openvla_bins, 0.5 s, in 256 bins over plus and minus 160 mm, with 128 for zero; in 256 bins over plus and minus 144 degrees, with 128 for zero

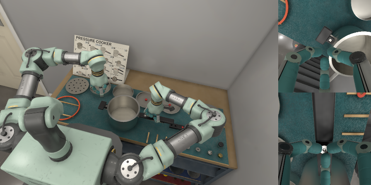R 88 147 1015, -3 65 76, -69 54 -49, 11, tips 0 -14 133, 13 6 133, -10 8 133. L -217 0 963, -7 65 76, 66 -54 52, 13, tips 0 15 147, 12 -7 146, -12 -7 146. Base. Camera 976, 7 -64 -76

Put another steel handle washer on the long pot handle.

128 130 130 128 128 128 0 128 126 130 130 130 131 126 130 131 128 128 128 128 128 128 23 128 128 128 128 128 128 128 128 128 128 128 128
